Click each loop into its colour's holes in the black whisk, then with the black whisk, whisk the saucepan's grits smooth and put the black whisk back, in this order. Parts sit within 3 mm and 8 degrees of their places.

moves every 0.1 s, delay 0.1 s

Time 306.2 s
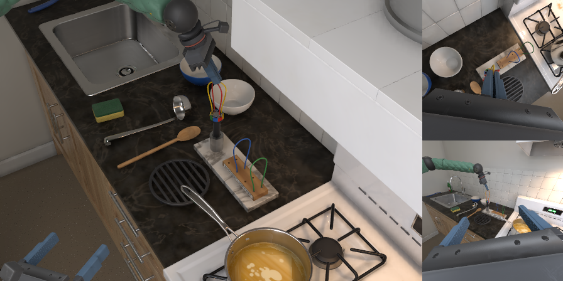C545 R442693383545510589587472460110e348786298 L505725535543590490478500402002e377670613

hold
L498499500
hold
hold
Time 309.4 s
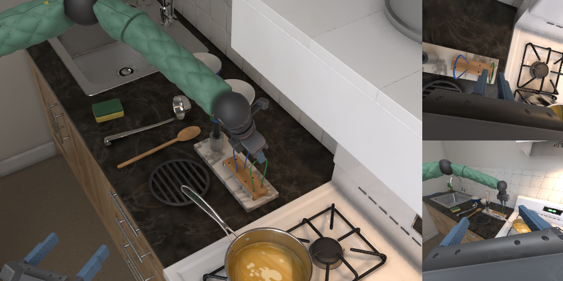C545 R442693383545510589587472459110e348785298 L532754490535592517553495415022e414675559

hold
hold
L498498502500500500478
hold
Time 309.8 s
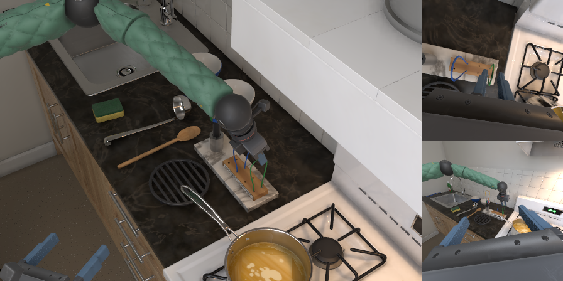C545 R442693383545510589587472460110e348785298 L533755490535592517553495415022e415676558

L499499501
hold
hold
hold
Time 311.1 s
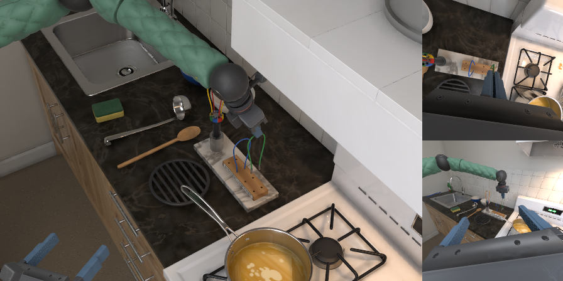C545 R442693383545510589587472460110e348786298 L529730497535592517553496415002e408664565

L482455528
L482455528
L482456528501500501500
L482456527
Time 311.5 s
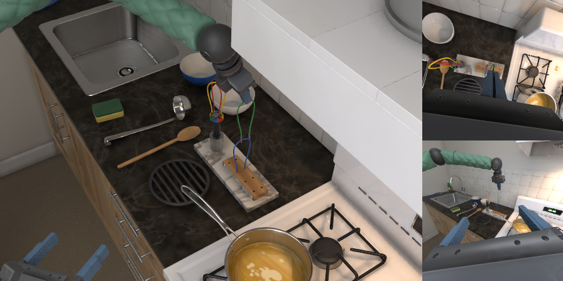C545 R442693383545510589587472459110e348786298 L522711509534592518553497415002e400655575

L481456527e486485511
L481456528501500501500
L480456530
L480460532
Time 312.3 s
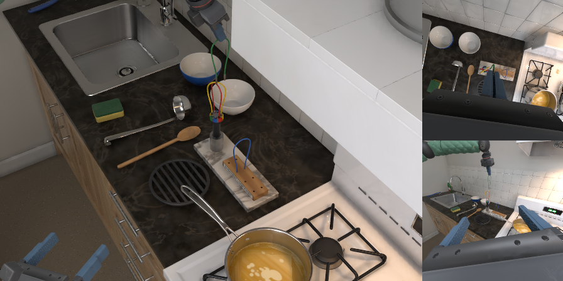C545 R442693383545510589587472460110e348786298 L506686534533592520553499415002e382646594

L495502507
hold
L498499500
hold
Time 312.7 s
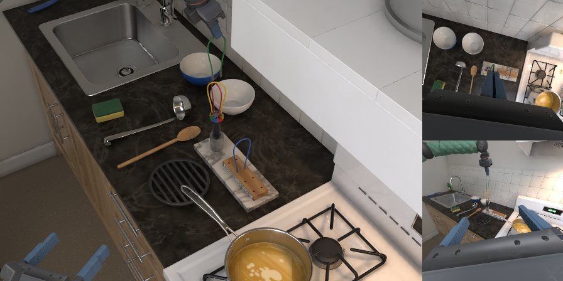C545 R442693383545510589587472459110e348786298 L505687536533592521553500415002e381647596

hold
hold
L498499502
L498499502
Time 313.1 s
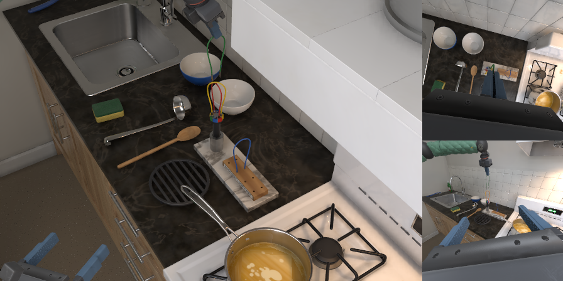C545 R442693383545510589587472460110e348786298 L504687536533592521553500415002e381647596

hold
hold
L499504501e507502494
L500512500
L500522500
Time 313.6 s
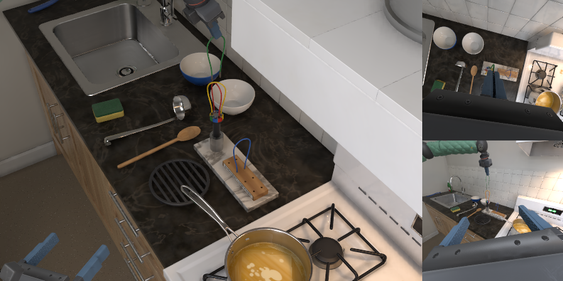C545 R442693383545510589587472460110e348786298 L504688536533592521553500415002e381646596

L499531501
L499538502
L499541502
L498540502e511517499
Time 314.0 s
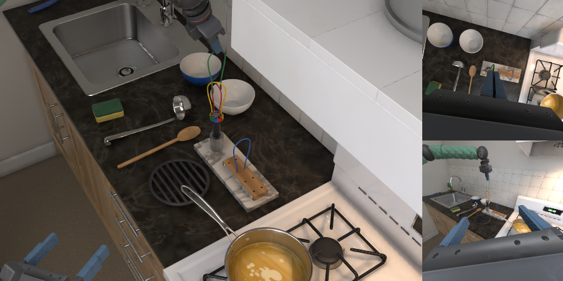C545 R442693383545510589587472460110e348786298 L505701536533592521553500415002e382651598

L498534500e510513497
L498524500
L498517501
L498512501
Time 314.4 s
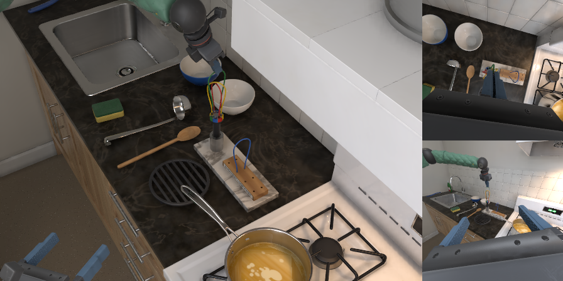C545 R442693383545510589587472460110e348786298 L505716536533592521553500415002e383656599

L499512501
L499512501
L499512501
L498512501
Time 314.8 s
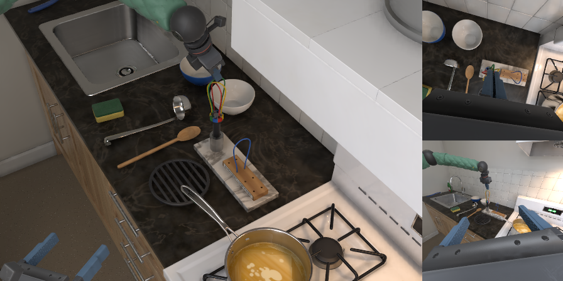C545 R442693383545510589587472460110e348786298 L505722536533592521553500415002e384659600

L498512501
L499512502
hold
L501508503
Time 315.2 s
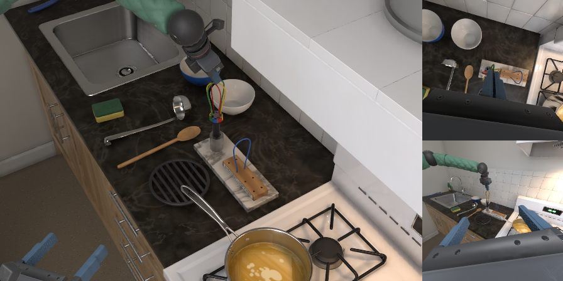C545 R441693383545510589587472459110e348786298 L504724535534592521553500415002e385660600

L500504503
L499500503
L498496502
hold
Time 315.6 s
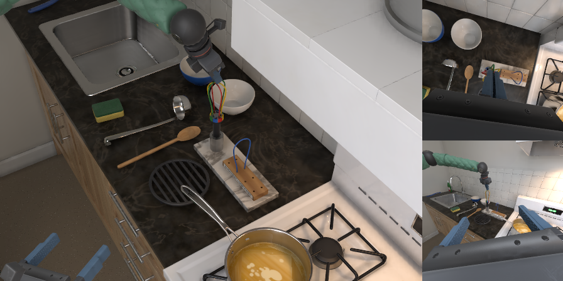C545 R442693383545510589587472460110e348786298 L505724536533592521553500415002e385660600

hold
L497496501
hold
L499498501
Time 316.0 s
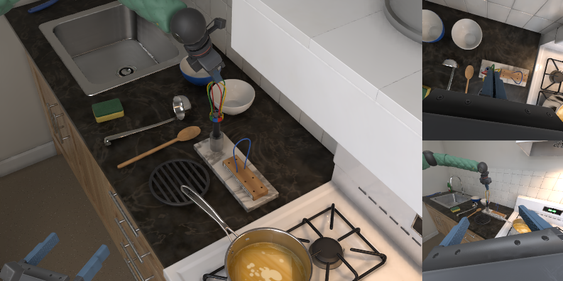C545 R442693383545510589587472459110e348786298 L505723536533592521553500415002e384660600

hold
hold
L500499500
hold
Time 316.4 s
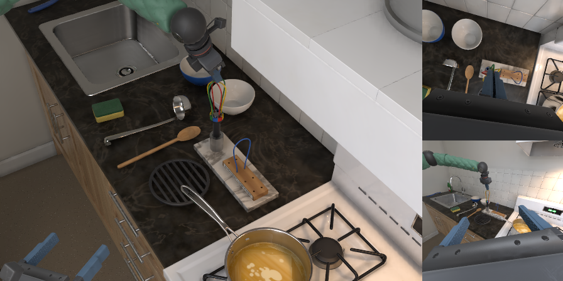C545 R442693383545510589587472459110e348786298 L505723536533592521553500415002e385660600

hold
hold
L498499502
L498500502500500500520
hold
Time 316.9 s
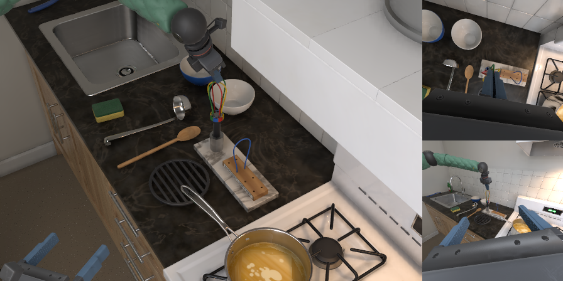C545 R442693383545510589587472460110e348786298 L505723536533592521553500415002e385660600

L499500501
hold
L499498500
L498492498e506498492
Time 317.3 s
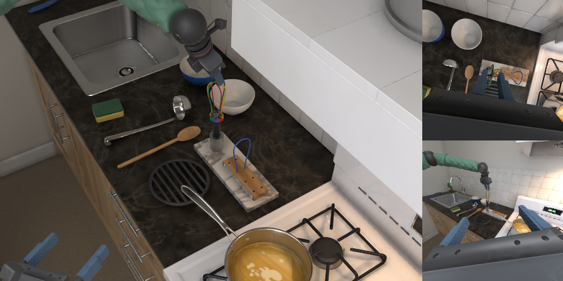C545 R442693383545510589587472459110e348786298 L505724536533592521553500415022e385660600

L499486494e507495489
L505486480e516496479
L513493467e526500468
L517510461e531507464
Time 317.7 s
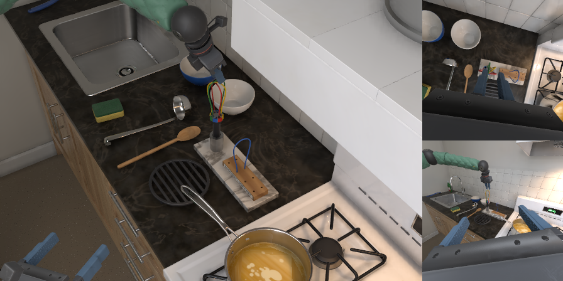C545 R442693383545510589587472459110e348786298 L507719529533592521553500415022e389657593

L518526462e532514464
L516535467499500500500e530519467
L514538470e529522468
L512537477
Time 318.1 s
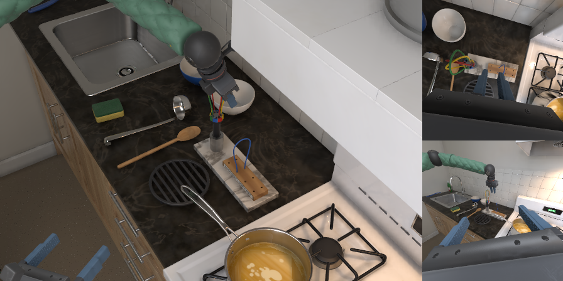C545 R442693383545510589587472459110e348786298 L514729515532592521553501415022e398660583

L510535481
L508527490
L505518497500501500500
L502508501
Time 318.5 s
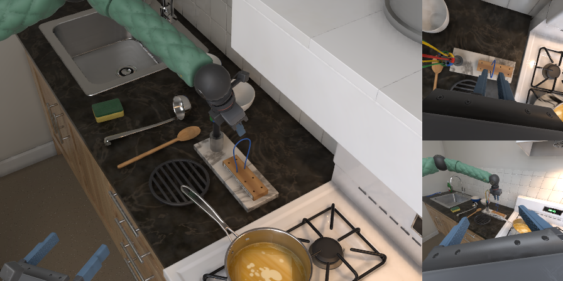C545 R442693383545510589587472460110e348786298 L520745506532592520553500415022e405669575

hold
hold
L498498501
hold
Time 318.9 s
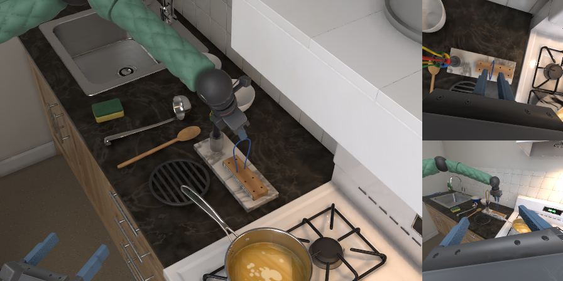C545 R442693383545510589587472459110e348786298 L520747506532592520553500415022e406669575

hold
L498498502
hold
hold
hold
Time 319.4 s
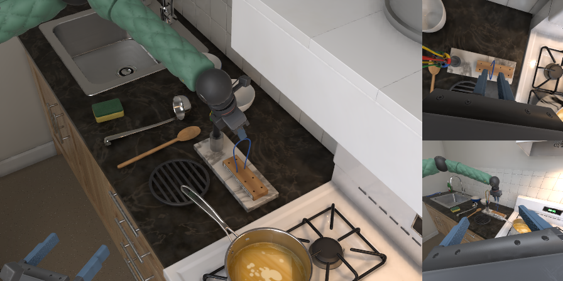C545 R442693383545510589587472459110e348786298 L520747506532592520553500415022e405669575

L500503501
L502507502499499500500
L503510503
L503510503
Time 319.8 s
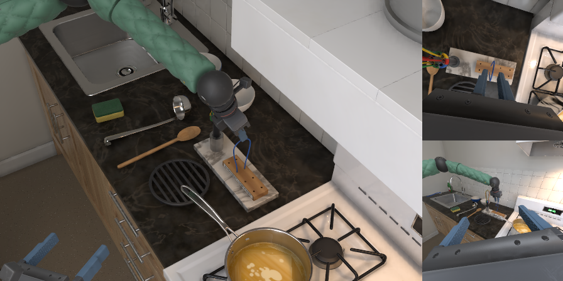C545 R442693383545510589587472460110e348786298 L521750507532593520553500415022e406671575

L502509503
L501506502
L500502502
hold
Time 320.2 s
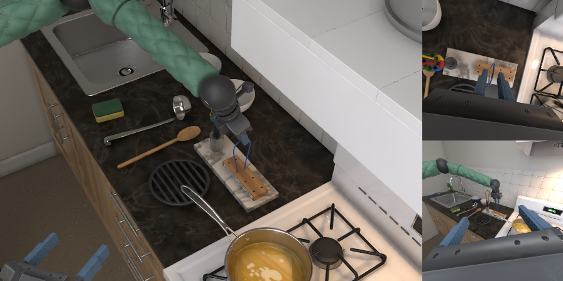C545 R442693383545510589587472460110e348786298 L522753507532593520553500415022e407673574

hold
L499498501500500500478
hold
hold
L498499501
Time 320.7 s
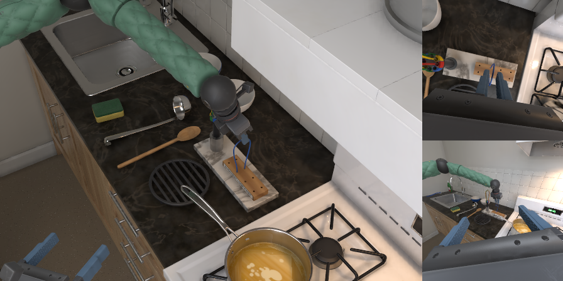C545 R442693383545510589587472459110e348786298 L522753507532593520553500415003e407673574

L498495501
L498489501
L499480501e503496492
L499473501499499500500e502492491
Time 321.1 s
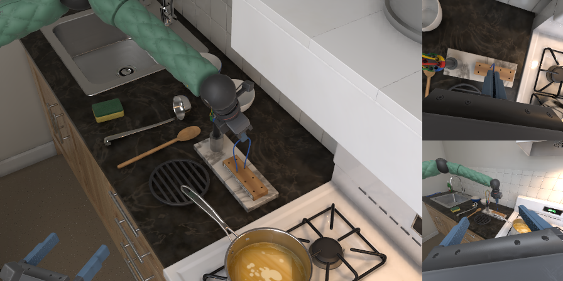C545 R442693383545510589587472460110e348786298 L522751507532593520553500415002e407672574

L497465502500495500500
L495458505500491500500
L493454509500488500500
L492452514500486500500
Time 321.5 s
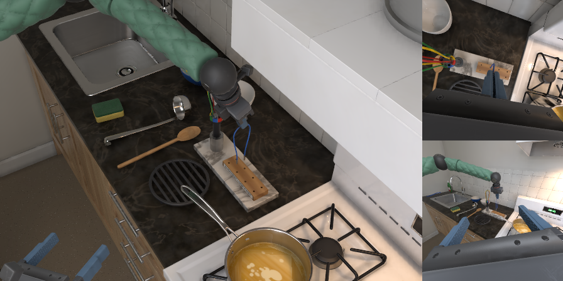C545 R442693383545510589587472459110e348786298 L522737508530593522559499419002e405665574

L490452516500485500500
L489452516500485500500
L489451516500485500500e497481490
L490451515500486500500
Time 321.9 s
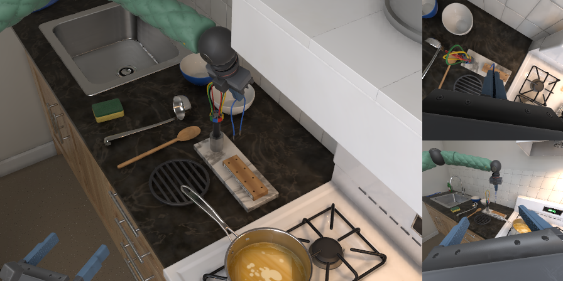C545 R442693383545510589587472460110e348786298 L518717514525593527575499434002e401656574

L490452514500486500500
L489452516501485500500
L488453518500485500500
L486457521500485500500
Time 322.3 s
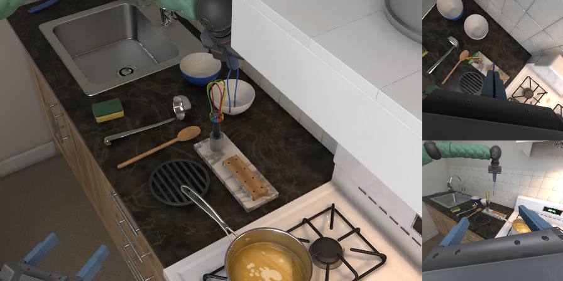C545 R442693383545510589587472459110e348786298 L514694521518593533589499454002e396644573

L483466526500485500500
L480482531500486500500e493494506
L481495530500489500500
L486501521500494500500
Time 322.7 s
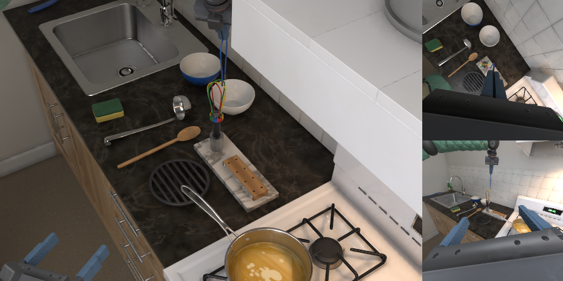C545 R442693383545510589587472460110e348785298 L507683532511593536597499474002e390640578

L492504510500497501500
hold
L499499501
hold
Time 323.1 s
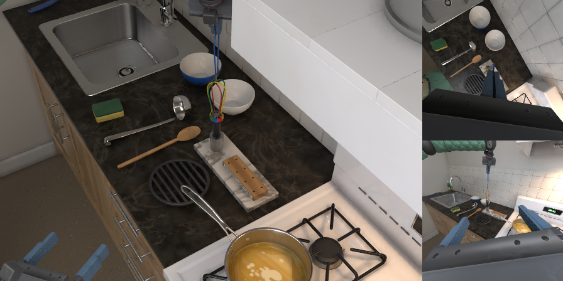C545 R442693383545510589587472459110e348786298 L504684536508593536598500478002e389640580

hold
hold
L498499502
L498499502
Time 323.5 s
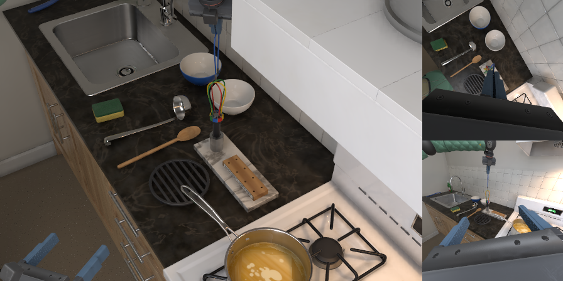C545 R442693383545510589587472460110e348786298 L504684536509593536598500478002e389640580

hold
hold
hold
hold
L499505501
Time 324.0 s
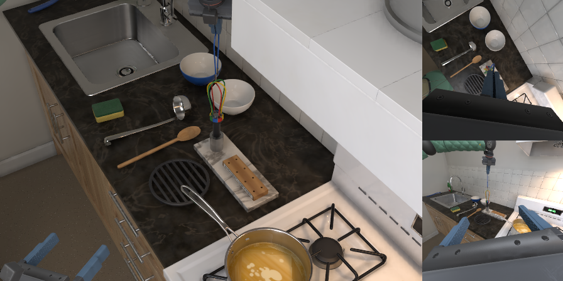C545 R442693383545510589587472459110e348786298 L504684536508593536598500478002e389640580

L499512501
L499523501
L499532501
L499539501
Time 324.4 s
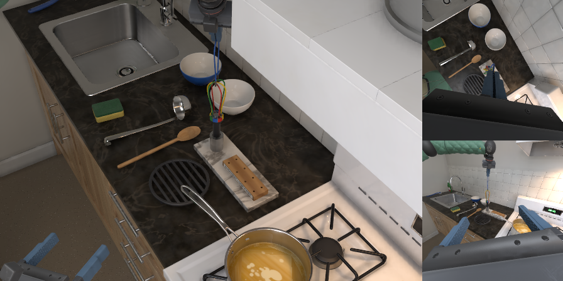C545 R442693383545510589587472460110e348786298 L504691536508593536598500478002e389643582

L498543501
L498542501e512519498
L498537502
L498527501
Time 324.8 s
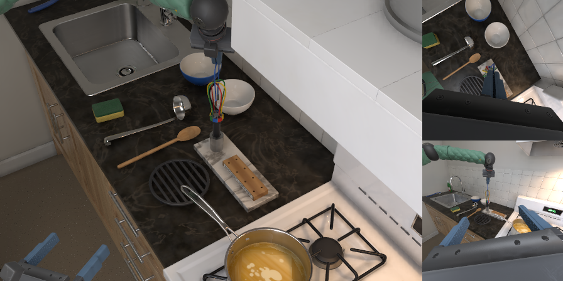C545 R442693383545510589587472460110e348786298 L504710536508593537598500478002e391649584

L498518501
L499512501
L498513501
L498513501
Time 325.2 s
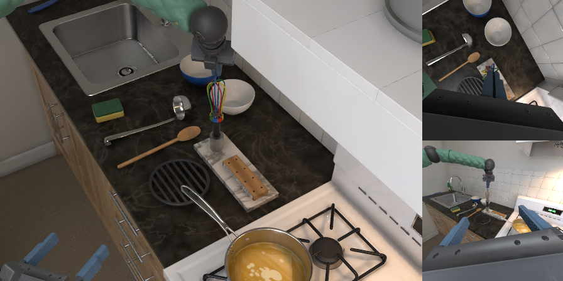C545 R442693383545510589587472460110e348786298 L504719536509593536598500478002e393654586

L499513501
L499511501
L499512501
L499512502
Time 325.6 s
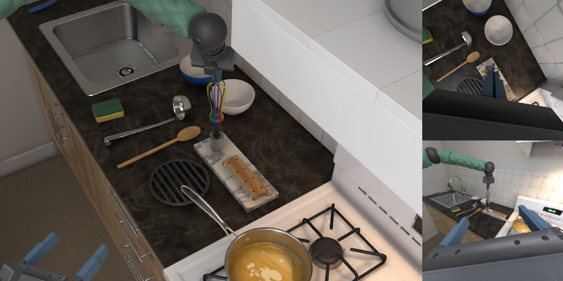C545 R442693383545510589587472460110e348786298 L504722536509593537598499478002e393655586

hold
L501508504
L500504503
L499500503
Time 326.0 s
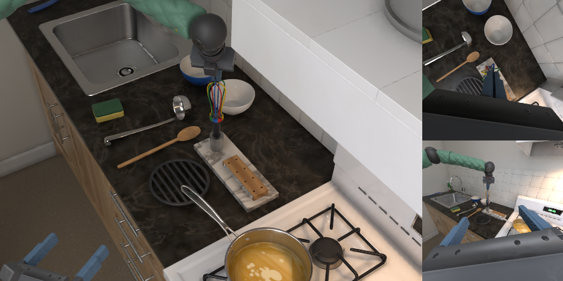C545 R442693383545510589587472460110e348786298 L504722536509593537598499478002e394655586

L498496502
hold
L497496501
hold
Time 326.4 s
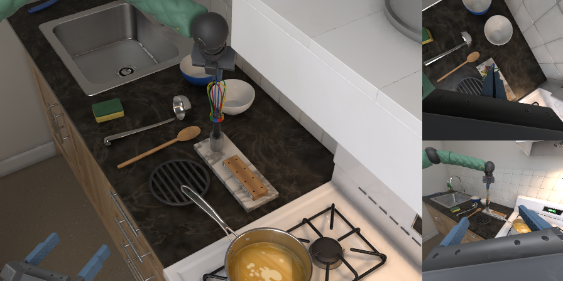C545 R442693383545510589587472459110e348786298 L505722536508593536598500478002e393655586

hold
hold
hold
L499499501
L499499500
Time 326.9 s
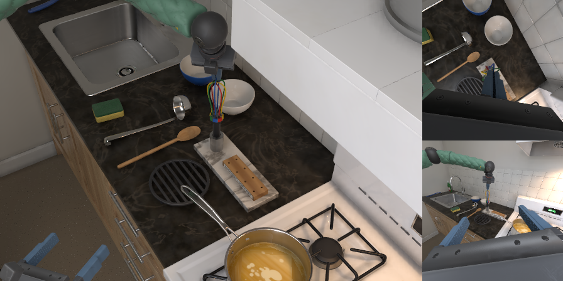C545 R442693383545510589587472459110e348786298 L504721536508593536598500478002e393655586

hold
hold
hold
L499500501
L499501501500500500512
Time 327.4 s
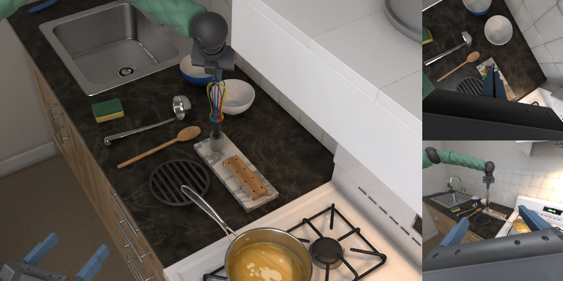C545 R442693383545510589587472459110e348786298 L504721536509593536598500478002e393655586

hold
hold
hold
L498498502
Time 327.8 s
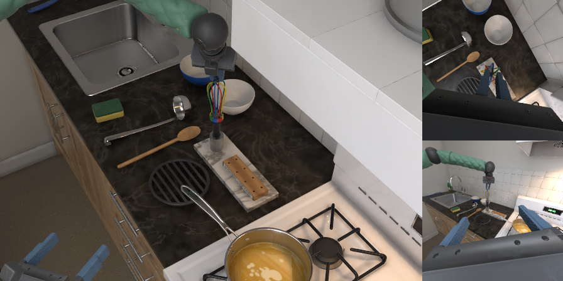C545 R442693383545510589587472460110e348786298 L505722536508593537598500478014e394655586

L498493502
L498489502500500500486
L498491502
hold
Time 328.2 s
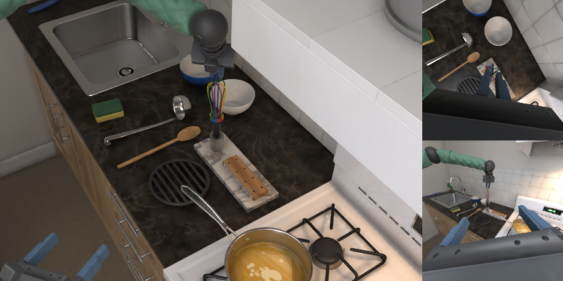C545 R442693383545510589587472460110e348786298 L504719536508593537598500478002e393654586

hold
hold
L499503501
L498507501
L498510501e508506492
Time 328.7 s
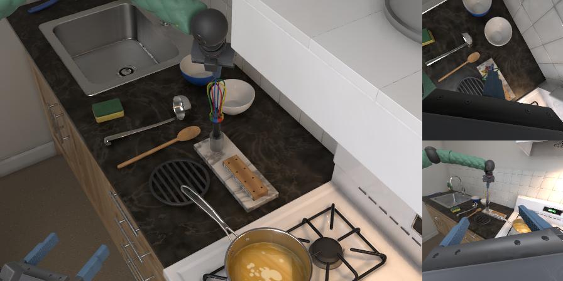C545 R442693383545510589587472460110e348786298 L504720536508593537598500478000e393654586

L498511501
L499515502
L500519503
hold
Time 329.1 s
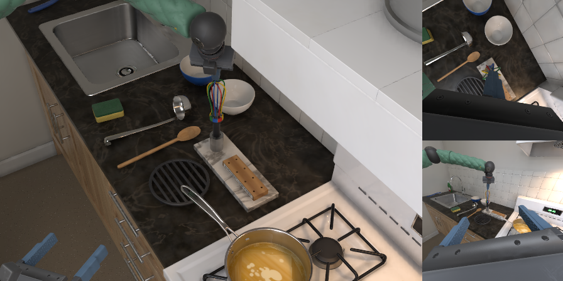C545 R441693383545510589587472459110e348786298 L504721535509593537598499478000e393654585

hold
L501512505
L500505505
L499499504
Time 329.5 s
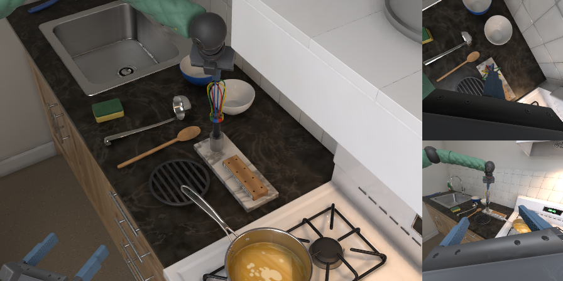C545 R442693383545510589587472460110e349786298 L504721536509593537598499478000e394655585

L497493502500500500514
L496492501
hold
hold
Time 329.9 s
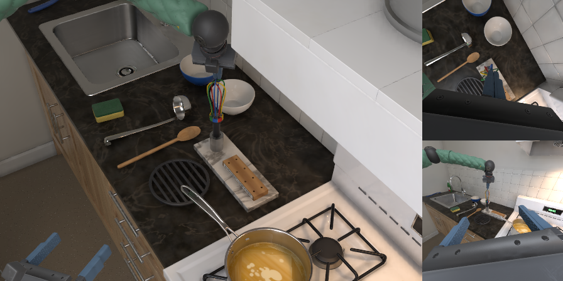C545 R442693383545510589587472459110e348786298 L505719536508593537598500478014e393654586

L498499501
L499505501
L499509501500500500486
L499506502
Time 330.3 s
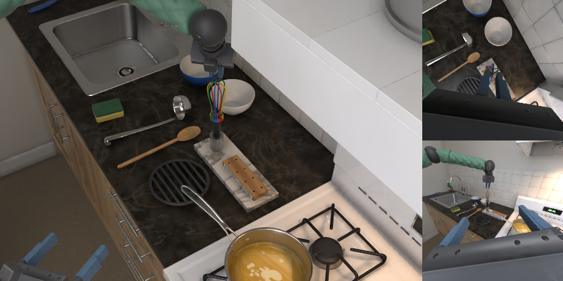C545 R442693383545510589587472459110e348786298 L504720536509593537598500478014e393654586

hold
hold
hold
L499497501
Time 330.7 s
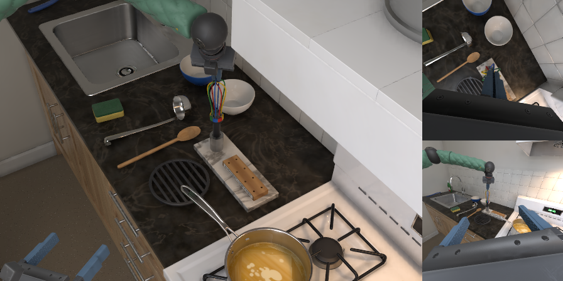C545 R442693383545510589587472459110e348786298 L504722536509593537598500478002e393655586

L499495501
hold
hold
hold
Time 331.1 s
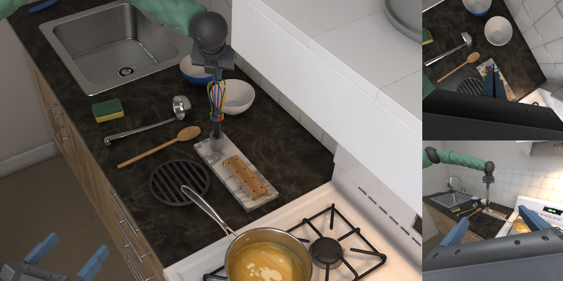C545 R442693383545510589587472460110e348786298 L504721536509593537598500478002e393654586

hold
hold
L498498501
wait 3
L499500501
L499501501500500500520
L498501501
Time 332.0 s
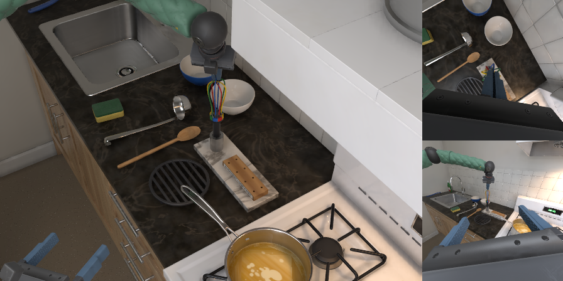C545 R442693383545510589587472459110e348786298 L504721536509593537598500478002e393655586

hold
hold
L499497501
L498492499499500500500
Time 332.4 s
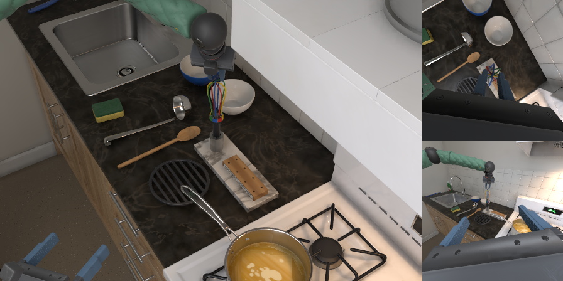C545 R442693383545510589587472460110e348786298 L504721536509593537598500478022e393655586

L497487497497501500500
L495488495488503497500
L492492494479506495500
L490496495474507494500e483524536
